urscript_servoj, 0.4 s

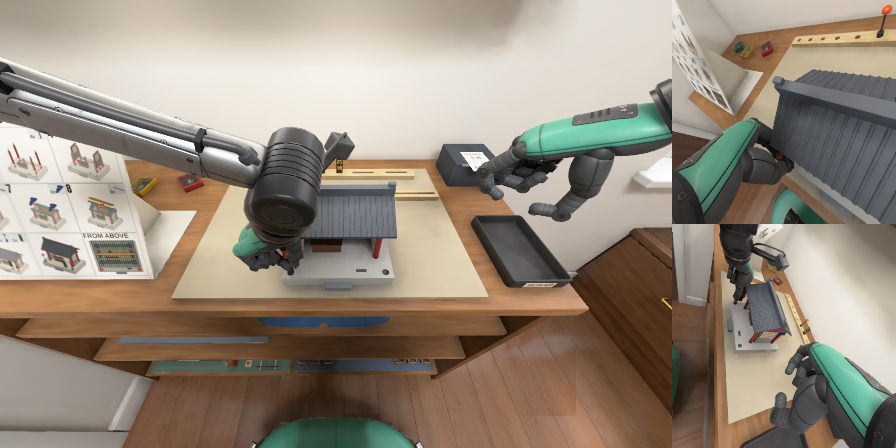R joints 116 89 -78 128 111 -71 -9, 417 -236 187, 0 1 -100, 64 77 1, 17, tips 17 25 107, 17 70 108, 6 44 74, -10 40 66, -21 39 59. L joints 139 30 -115 129 93 -87 152, 406 75 74, -3 -21 -98, -52 -83 19, 0, tips 17 -43 124, 25 -54 126, 6 -51 125, -10 -42 61, -21 -40 55. Torso joints 153. Base. Head 0 33. Camera 195 0 391, 68 0 -73, 0 -100 0
servoj([2.0169, 1.5530, -1.3613, 2.2397, 1.9369, -1.2410, -0.1506]) # right
rq_move(210) # right
set_thumb([0.017, 0.025, 0.107]) # right
set_index([0.017, 0.070, 0.108]) # right
set_middle([0.006, 0.044, 0.074]) # right
set_ring([-0.010, 0.040, 0.066]) # right
set_little([-0.021, 0.039, 0.059]) # right
servoj([2.4191, 0.5173, -2.0130, 2.2432, 1.6242, -1.5261, 2.6568]) # left
rq_move(255) # left
set_thumb([0.017, -0.043, 0.124]) # left
set_index([0.025, -0.054, 0.126]) # left
set_middle([0.006, -0.051, 0.125]) # left
set_ring([-0.010, -0.042, 0.061]) # left
set_little([-0.021, -0.040, 0.055]) # left
set_torso([0.153])
set_base([0.000, 0.000, 0.0000])
set_head([0.0004, 0.5695])

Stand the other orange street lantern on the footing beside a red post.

set_ring([-0.010, 0.041, 0.066]) # right
set_little([-0.022, 0.039, 0.059]) # right
rq_move(209) # left
set_thumb([0.015, -0.031, 0.124]) # left
set_index([0.024, -0.063, 0.125]) # left
set_middle([0.006, -0.063, 0.125]) # left
set_ring([-0.010, -0.042, 0.063]) # left
set_little([-0.021, -0.040, 0.057]) # left
set_base([0.000, 0.000, -0.0002])
set_head([-0.0008, 0.5685])
